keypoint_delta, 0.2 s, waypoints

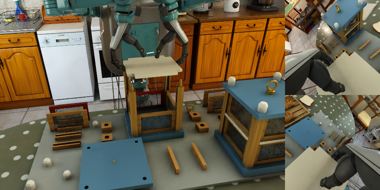R -43 285 778, 51 86 9, -85 52 -14, 70, tips 15 5 125, 21 89 125, 4 89 125. L 87 288 798, -40 91 -8, -90 -41 -16, 70, tips 15 -4 124, 21 -89 125, 4 -89 125. Base. Camera 591, -1 48 88, 100 3 0

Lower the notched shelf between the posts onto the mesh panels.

R505502498491504499516491502t500499500i500493500m500491500 L497502496510502503483493499t500501500i500508501m500508500 B496500500
